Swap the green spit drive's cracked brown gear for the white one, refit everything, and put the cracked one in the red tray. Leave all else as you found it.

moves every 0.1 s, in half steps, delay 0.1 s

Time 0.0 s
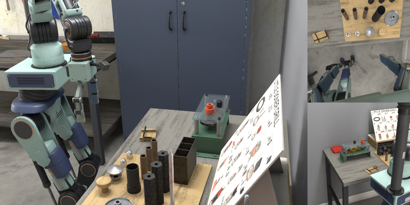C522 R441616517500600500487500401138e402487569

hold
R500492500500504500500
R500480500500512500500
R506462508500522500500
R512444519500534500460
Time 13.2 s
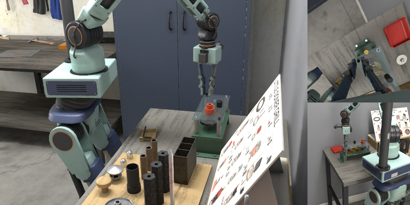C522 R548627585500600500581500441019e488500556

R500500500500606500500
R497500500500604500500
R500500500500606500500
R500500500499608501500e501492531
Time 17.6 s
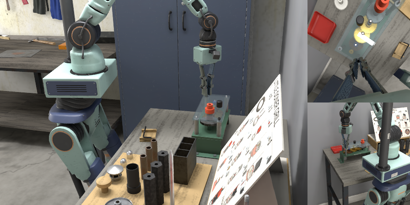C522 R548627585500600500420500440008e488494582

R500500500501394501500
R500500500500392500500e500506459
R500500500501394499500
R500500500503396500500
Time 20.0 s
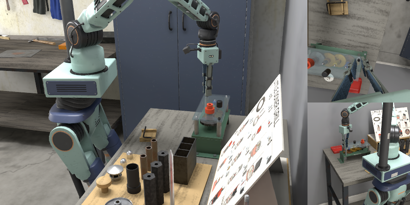C522 R549626585500600500485500599020e489512537

R497500500500508500500
R497500500500544500500
R499502501499584501500
R500500500499604501500e501476531
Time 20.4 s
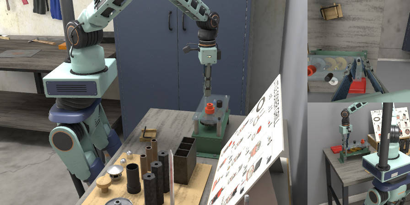C522 R548627585500600500508500600020e489511539

R501500501500608500500
R499500499500608500500
R499500501500606500500
R499500501500606500500
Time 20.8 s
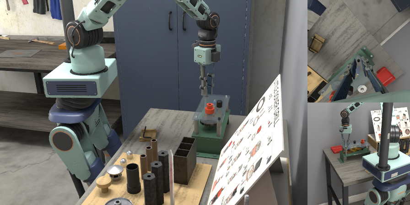C522 R548627585500600500578500563020e489505546

R500500500500606500500
R500500500500606500500
R500500500499608501500e500484533
R500500500499606501500
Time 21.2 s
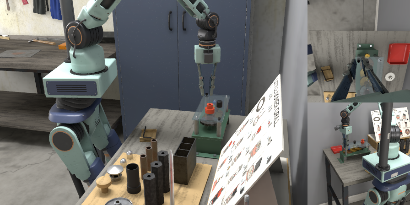C522 R548627585500600500599500488020e488500555

R500500500500608500500
R500500500500606500500
R499500499500606500500
R501500499500606500500
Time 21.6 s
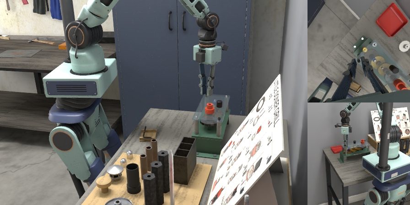C522 R548627585500600500559500419020e488497562

R500500500499606501500
R500500500499606501500
R500500500500606500500
R499500501500606500500e498494528
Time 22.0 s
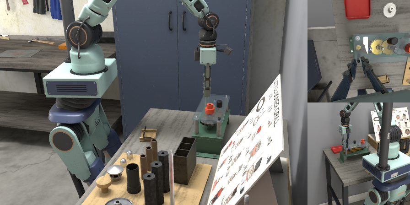C522 R548627585500600500482500402020e488495571

R499500501500606500500
R500500500499606501500
R500500500499606501500
R500500500499608499500
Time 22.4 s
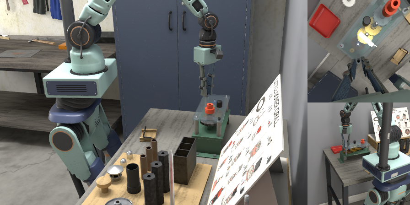C522 R548627585500600500417500444020e488494578

R500500500499608499500
R500500500500606500500
R500500500499606501500
R500500500499606501500e501502528
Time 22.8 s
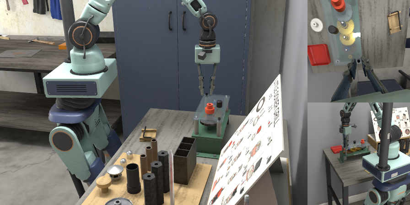C522 R548627585500600500402500522020e488493586

R500500500500606500500
R499502499500606500500
R499502501499606501500
R500500500497608500500
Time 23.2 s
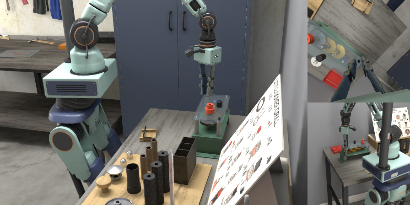C522 R548627585500600501448499585020e488494592

R500500500497600500500e499508545
R500500500500562500500
R500500500500520500500
hold
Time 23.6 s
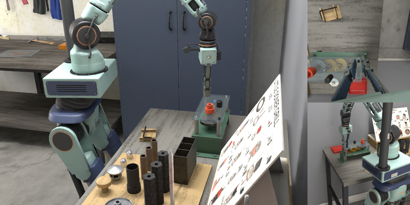C522 R548627585500600500504500600020e488495600

hold
R501500501500500500480
hold
hold
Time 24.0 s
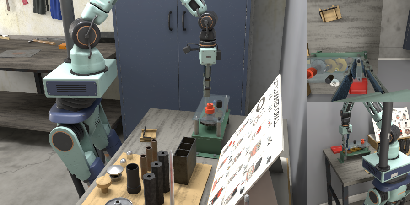C522 R548627585500600500504500600014e488495600

hold
hold
hold
hold
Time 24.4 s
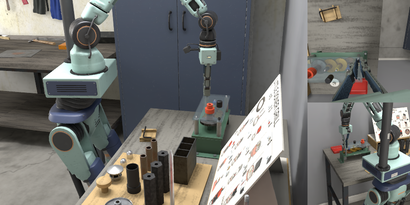C522 R548627585500600500504500600008e488495600

hold
R500500500500454500500
R500500500500410500500
R500500500501394499500
R500500500503394500500
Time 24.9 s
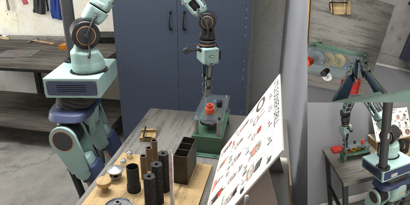C522 R548627585500600500471500596008e488495598

R500500500501394501500
R500500500501394501500
R500500500501394499500
R500500500501394499500
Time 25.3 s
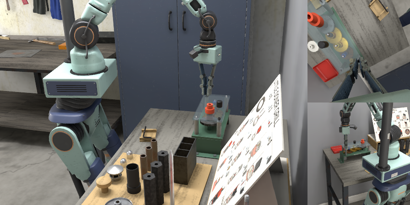C522 R548627585500600500411500545008e488494590

R500500500501394501500
R500500500501394501500
R500500500501392501500
R500500500501394501500
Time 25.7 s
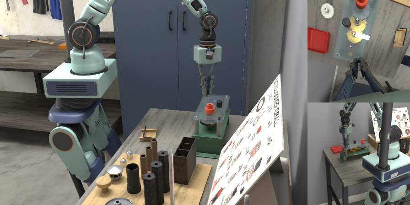C522 R548627585500600500406500467008e488493583

R500500500503394500500
R500500500503392500500
R500500500500392500500
R500500500500394500500
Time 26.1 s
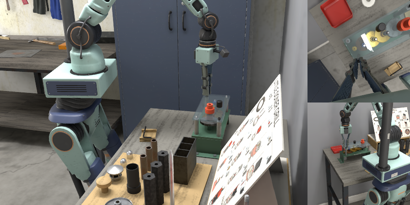C522 R548627585500600500459500409008e488494576

R500500500501394501500
R500500500501394501500e500508456
R500498500501394499500
R500498500501394499500
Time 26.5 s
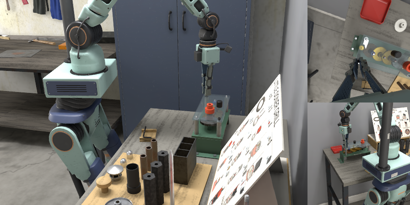C522 R548627585500600499538500408008e488495568

R500498500501394501500
R500498500501394501500
R500498500501394499500
R500498500501394499500
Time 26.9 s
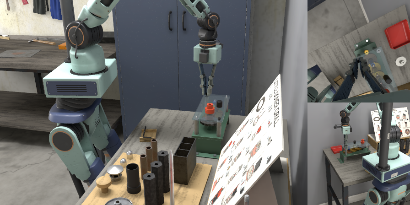C522 R548627585500600500593500463008e488498560

R500498500500394500500
R500498500500392500500
R500498500503394500500e500524453
R501498499503394500500
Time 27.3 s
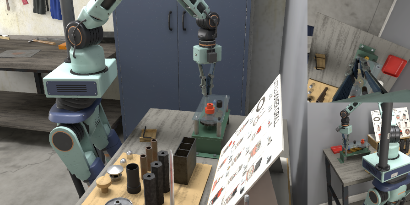C522 R548627585500600499591500542008e488501553

R501498499500394500500
R500498500500394500500
R501498499501394499500
R501498499501400499500e500530462
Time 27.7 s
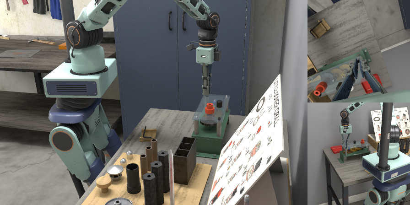C522 R548627585500600499533501594008e489507544

R503498500500438500500
R503498500500478500511
hold
R501498501501502499500
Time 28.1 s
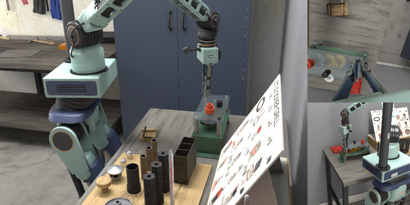C522 R548627585500600499485501599009e489511539

hold
R497500500501508501500
R499500499500546500500
R500502500500586500500
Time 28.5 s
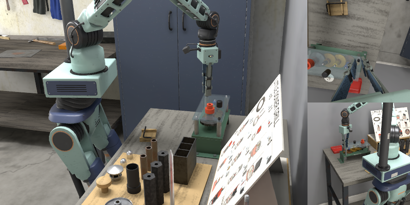C522 R548626585500600500488500599019e489511539

R500500503500602500500
R500500500499606501500
R499500499499606501500
R500500500500608500500
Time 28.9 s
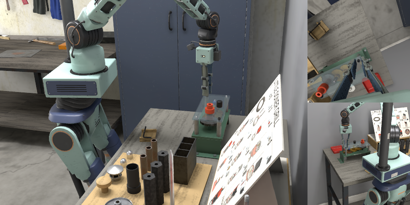C522 R548626585500600500555500583019e489505547

R500500500500606500500e498480531
R499500501500606500500
R500500500500608500500
R500500500500606500500
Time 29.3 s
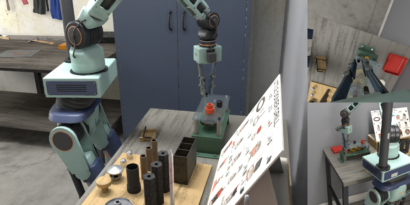C522 R548626585500600500599500517019e488500554

R500500500499606501500
R500500500499606501500
R500500500500606500500
R500500500500608500500
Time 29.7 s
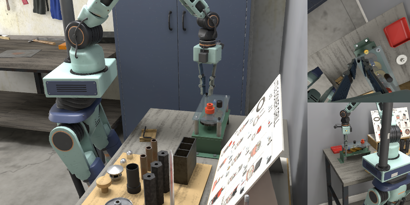C522 R548626585500600500581500441019e488497563

R499500499499606501500e500492530
R500500500499606501500
R500500500500606500500
R500500500499608499500
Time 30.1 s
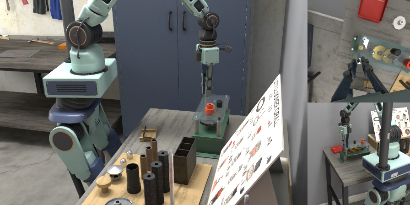C522 R548626585500600500513500401019e488495570

R499500501499606501500
R499500501500606500500
R501500499500606500500
R500500500499606501500
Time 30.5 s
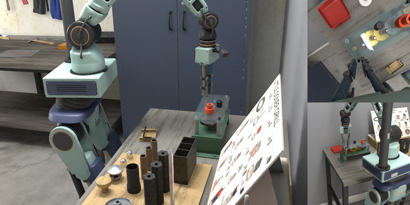C522 R548626585500600500437500422019e488493578

R500500500499606501500
R500500500499606499500
R499500499499606499500e498500528
R499500501499606501500
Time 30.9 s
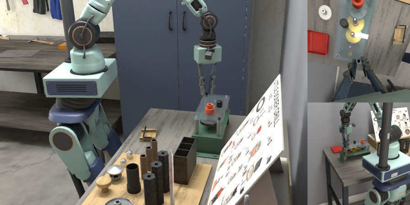C522 R548626585500600500400500492019e488493586

R500500500499606501500
R500500500499606499500
R499500499499608499500
R500500500500606500500
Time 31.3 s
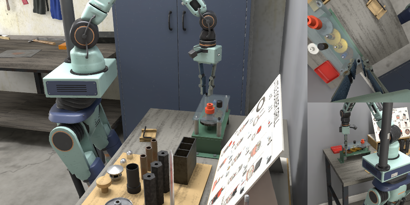C522 R548626585500600500425500566019e488494593

R501500501500606500500
R500500500499598501500
R500502500499560501500
R500502500500520500500
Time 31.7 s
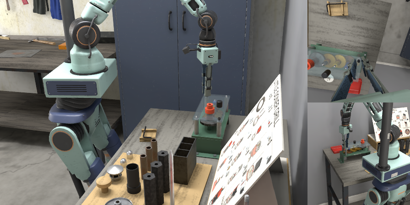C522 R548626585500600500494500600019e488495601

hold
R500498500
hold
R500500500500500500481
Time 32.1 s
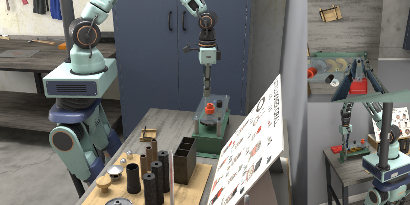C522 R548626585500600500503500600019e488495602

hold
R500500500
hold
hold
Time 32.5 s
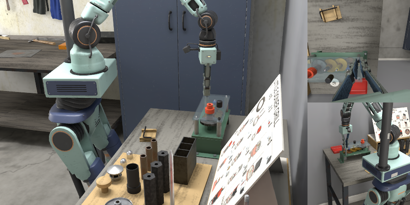C522 R548626585500600500503500600009e488495602

hold
hold
hold
R500500500500456500500
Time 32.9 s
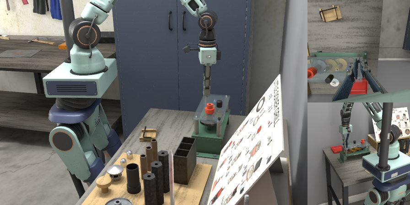C522 R548627585500600500503500600008e488495602

R500500500500412500500
R500500500500398500500
R500500500501396499500
R500500500503394500500
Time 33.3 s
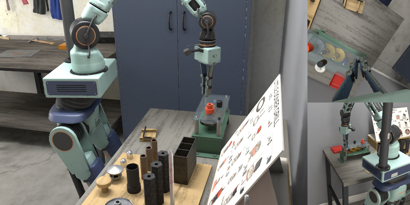C522 R548626585500600500445500583008e488494598

R500500500501396501500
R500500500500398500500
R500500500503396500500
R499500501501396501500
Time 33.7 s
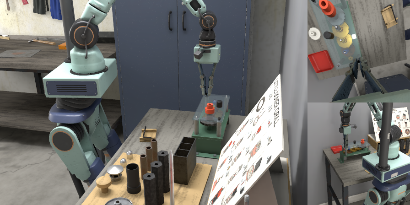C522 R548626585500600500402500520008e488493590

R499500501500396500500
R499500501501396501500
R499498501501396501500
R499500501501396501500
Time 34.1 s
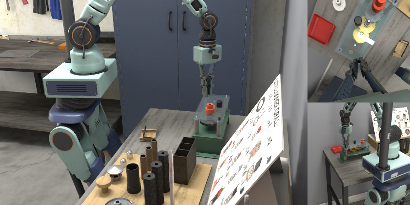C522 R548626585500600499417500444008e488493584

R499500501501396501500e500504459
R499498501501396501500
R497498500501398501500
R497498500501396501500
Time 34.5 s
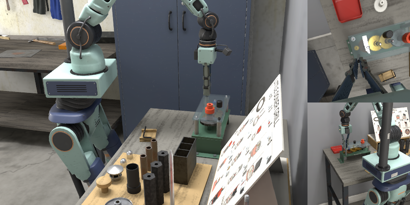C522 R549626585500600499481499402008e488494576

R497498500501394501500
R497498500501396501500
R499498499501396501500
R499496499501396501500
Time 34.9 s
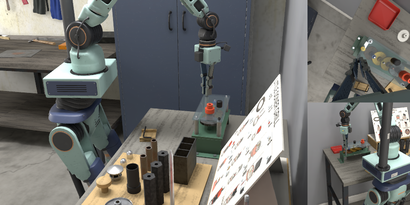C522 R548626585500600499557499418008e488495569

R499496499501396501500
R499496499501396501500
R499494499500396500500e500514456
R499494499500396500500
